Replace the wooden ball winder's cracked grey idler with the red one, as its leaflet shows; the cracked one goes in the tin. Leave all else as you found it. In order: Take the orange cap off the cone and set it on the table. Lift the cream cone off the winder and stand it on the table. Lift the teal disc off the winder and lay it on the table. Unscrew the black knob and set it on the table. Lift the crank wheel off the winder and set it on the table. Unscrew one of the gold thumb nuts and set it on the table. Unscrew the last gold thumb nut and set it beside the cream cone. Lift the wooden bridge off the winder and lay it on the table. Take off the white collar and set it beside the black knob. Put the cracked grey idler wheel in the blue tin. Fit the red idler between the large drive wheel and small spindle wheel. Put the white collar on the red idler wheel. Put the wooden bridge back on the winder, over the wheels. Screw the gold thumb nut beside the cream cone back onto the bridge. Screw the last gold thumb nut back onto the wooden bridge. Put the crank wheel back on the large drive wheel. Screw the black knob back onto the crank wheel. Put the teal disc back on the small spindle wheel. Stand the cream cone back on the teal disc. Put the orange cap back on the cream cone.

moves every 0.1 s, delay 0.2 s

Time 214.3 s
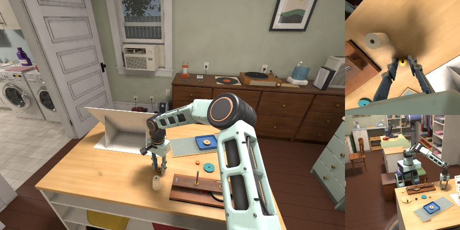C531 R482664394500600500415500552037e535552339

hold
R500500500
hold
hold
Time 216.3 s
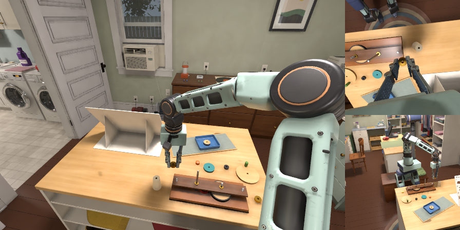C531 R501631373500600502400500497024e555527314

R502506497
R500506499
R500505500
hold
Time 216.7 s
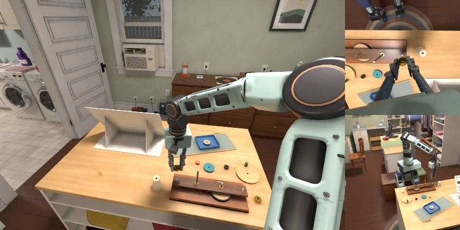C531 R503632370500600501401500489025e558526311

hold
hold
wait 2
R501507501
R501516502
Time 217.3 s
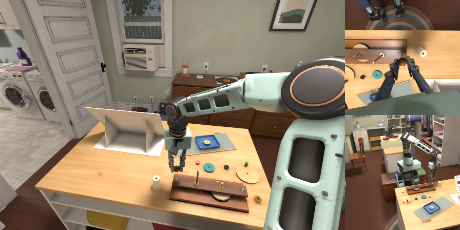C531 R503633370500600501401500489024e558526311

R501525502
R501530501
R501527500
R500519500
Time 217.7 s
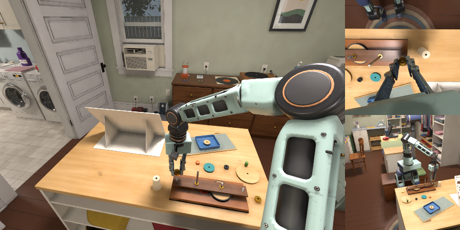C531 R504641370500600500401500489025e558529314

R500512499
R500507500
R500504500
hold
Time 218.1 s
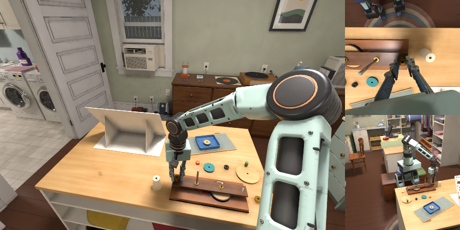C531 R504649370500600501401500489025e558532319

hold
R501500500500506500500
R501500500500515500500
R501500500500532500500
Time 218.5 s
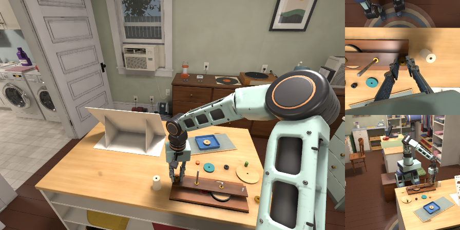C531 R504650370500600501400500493024e557533319

R501501500500547500500
R501501500500554500500
R501501500500556499500
R501501500499556499500
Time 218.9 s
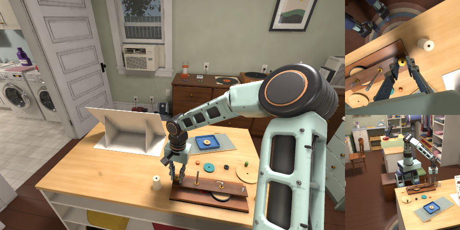C531 R504650370500600501416500554025e551528317

R502501500499556500500e484494496
R502501500500556499500
R502501500500555499500
R502501500499556499500
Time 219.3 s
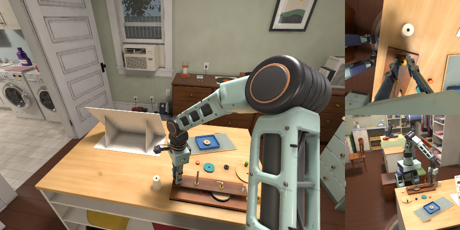C531 R504650370500600501485499599024e543524314

R502501500499556499500
R502501500499556499500
R502501501499555499500
R502501501499555499500e487498498
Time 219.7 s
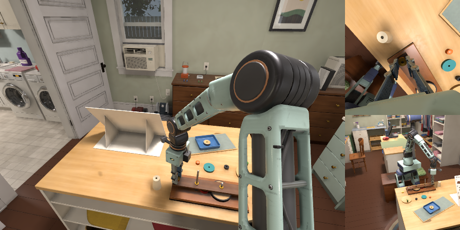C531 R503650370499600501557500582024e537522312

R502501500499556499500
R503501500500555499500
R503501500500555499500
R503501501500557499500
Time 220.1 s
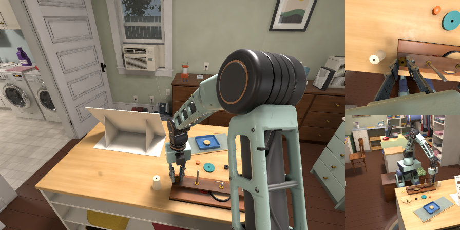C531 R503650370500600501599500512024e530521311

R503501501500557499500
R503501501499556499500
R503501501499556499500
R503501501500556499500
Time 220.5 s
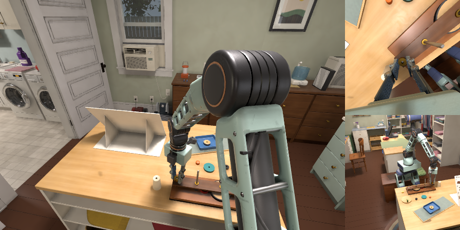C531 R503650370500600501574501433024e524520309

R503501501500556499500
R503501501500556499500e487502498
R503501501500553499500
R503501501499541499500
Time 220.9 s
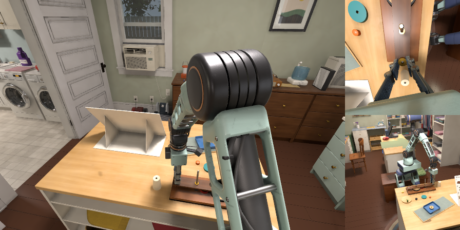C531 R503650370499600501498501400024e517520307

R503501501499524499513
R503501501500511499500
hold
hold
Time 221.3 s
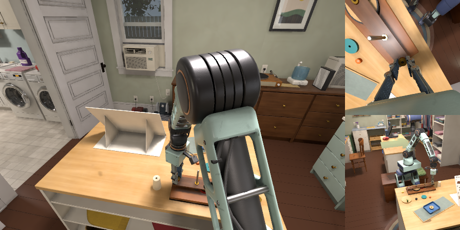C531 R504650370500600501448501414028e513520306

R500501500499498500500
R500500500499488500500
R500500500500476500500
R499500500500461500500
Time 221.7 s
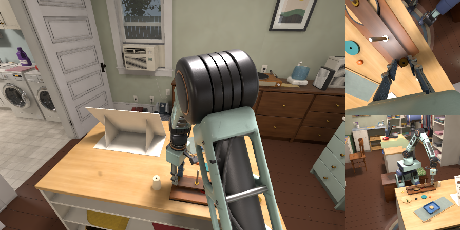C531 R504650370500600500454500411038e513521306

R500500500500449500500
R500500500500445500500
R500500499500444500500
R500500500499443500500
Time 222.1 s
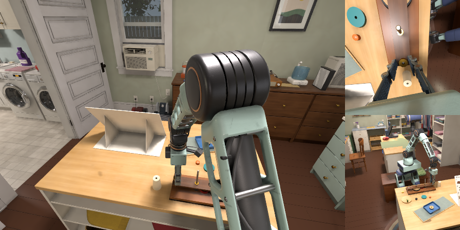C531 R504650371500600501511501401038e516521307

R500500500499443500500
R499500500500445501500
R499500500500445501500e518501505
R500500500500444500500
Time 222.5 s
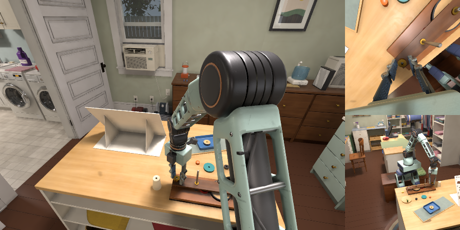C531 R504650370501600500583500444038e522521309

R500500500500445500500
R499500499499443500500
R500500500499444500500
R500500501500444501500
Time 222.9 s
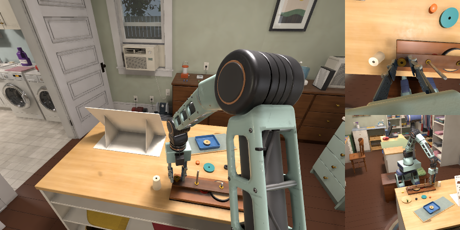C531 R504650370501600501597499526038e529521311

R500500500500445501500
R500500499500444500500
R500500500500444500500
R500501500500444501500
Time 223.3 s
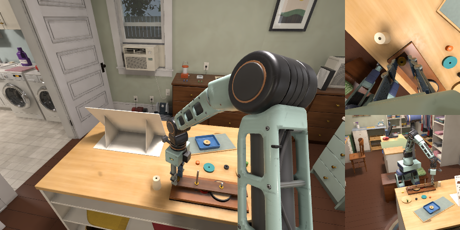C531 R504650371500600501544499590038e536523312

R500500500500444501500
R499500499500444500500e521509507
R499500500500444500500
R500500500500444500500
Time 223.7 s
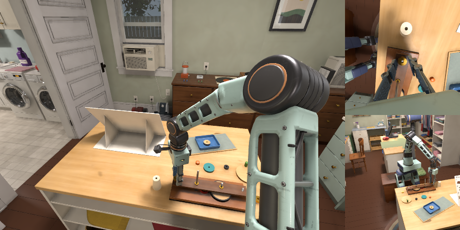C531 R504650370500600501460500592038e544525315

R500500500500444500500
R500500500500445501500
R500500500500448501500
R500500500500460500500
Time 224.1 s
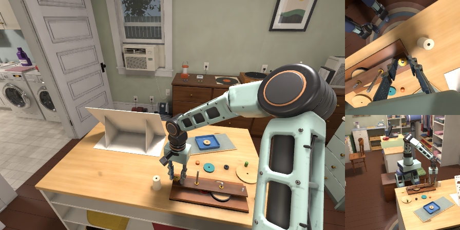C531 R504650370501600500405501530038e553530318

R500501500500476500476
R499501500500489500500
R500500500500497500500
hold
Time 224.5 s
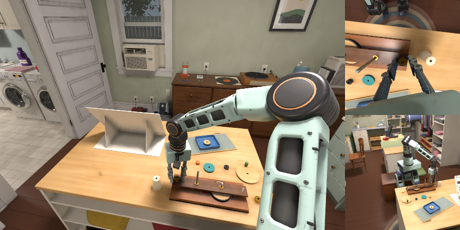C531 R504650371500600500402501478038e559534320

hold
hold
hold
hold
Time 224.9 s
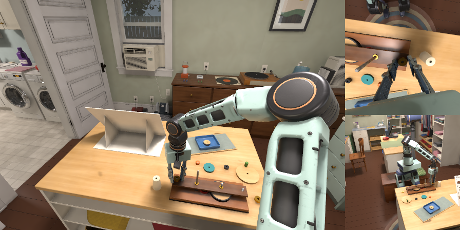C531 R504650371500600500403501477031e559534320

hold
hold
hold
hold
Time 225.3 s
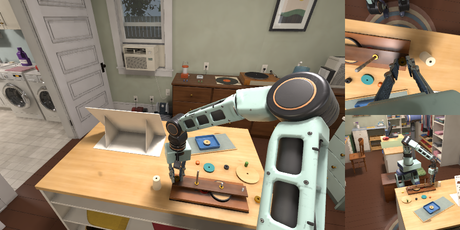C531 R504650371500600500403501477025e559534320

R501500500500512500500
R501500500500525500500
R501500500500539500500
R501500500500551499500
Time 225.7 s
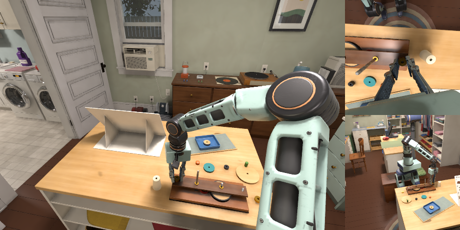C531 R504650371500600500401500490024e558534320

R501500500500556499500
R501500500500556499500
R501500500499555499500e483493495
R501501500499556499500
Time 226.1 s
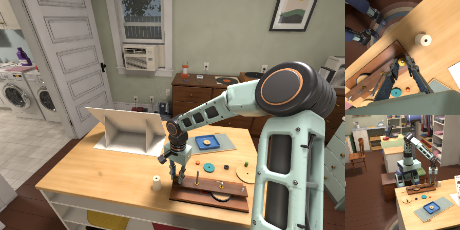C531 R504650371500600501421499561024e551529317

R501501500499556499500
R501501500499557499500
R501501500500556499500
R502501500500557499500
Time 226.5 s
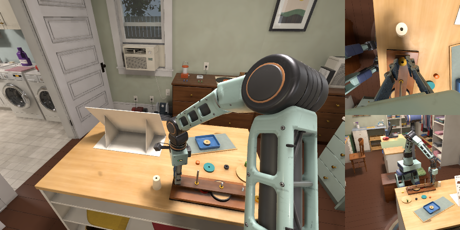C531 R504650371500600501494499600024e543525314

R502501501499557499500
R502501501499555499500
R502501501500555499500
R502501501500556499500e487498498
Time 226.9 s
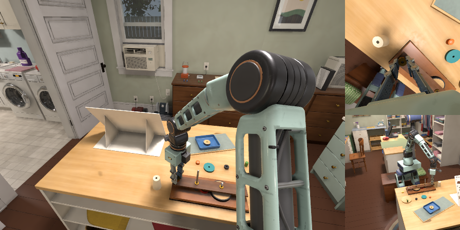C531 R504650370500600500572500569024e535522312

R502501501500556499500
R502501501500556499500
R503501501500556499500
R503501501500555499500
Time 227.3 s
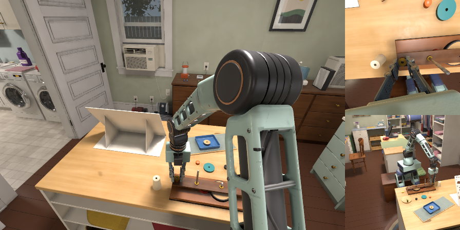C531 R503650370500600501600500491024e529521310

R503501501500557499500
R503501501499556499500
R503501501499557499500
R503501501500556499500
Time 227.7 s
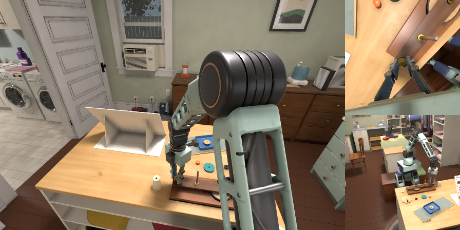C531 R503650370499600501559501419024e522520309

R504501501500557498500
R504501501500554498500
R504501501500541499500e491501499
R504501501500526499513e496501500
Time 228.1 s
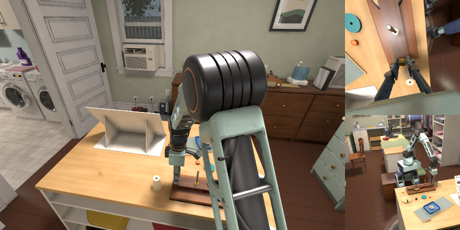C531 R503650370499600501469500405024e514521307

R504501501500511499500
hold
R500500500
R499500500499498499500
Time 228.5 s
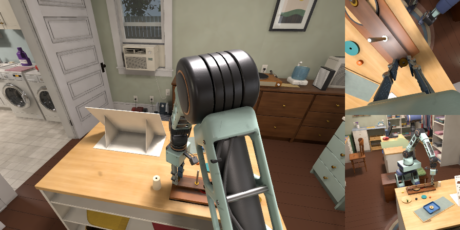C531 R504650371500600501447501415037e513521306

R499500500499488500500
R500500500500476500500
R500500500500461500500
R499500499500449500500
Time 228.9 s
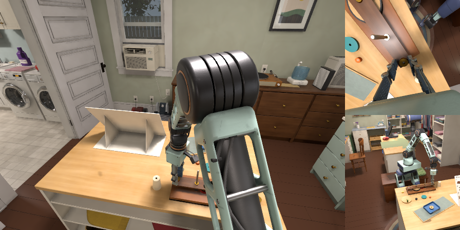C531 R504650370500600500458500409038e513521307

R500500500500445501500
R500500500500444501500
R500500500499445500500
R499500500499444500500
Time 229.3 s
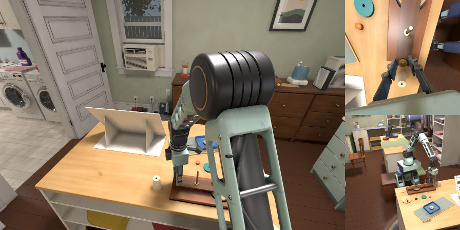C531 R504650371500600501533501406038e518521308

R500501500500444501500
R500500500500443501500
R500500499500444500500
R500500500500444500500
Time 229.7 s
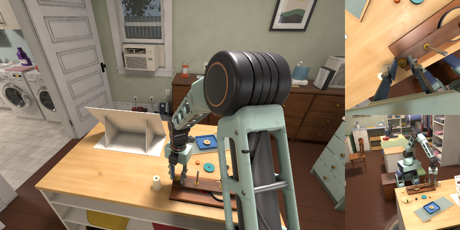C531 R504650371500600500593500463038e524521309

R500500500500444500500
R500500500500443500500
R499500500499445500500e519504506
R499500500499445501500
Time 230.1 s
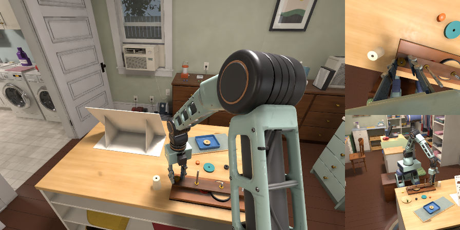C531 R504650370501600501589499547038e530521311

R500500500500444501500
R500500500500443501500
R500500500500444500500
R500500500500444500500
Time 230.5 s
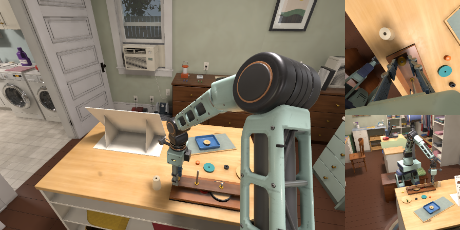C531 R504650371500600500512500599038e541524314

R499500499500445500500
R499500500500444501500
R500501500500444501500
R500500500500444501500
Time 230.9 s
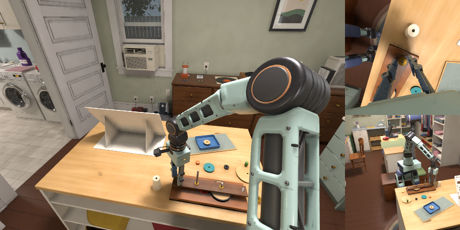C531 R504650370501600500442500581038e546526316

R500500499500443500500
R500500500500447500500e520514507
R500500500500460500500
R500500501500475501476
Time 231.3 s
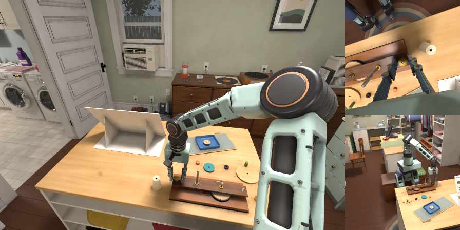C531 R504650370501600500400501510038e554531318

R499500500500488501500
R500500500500497500500
hold
hold
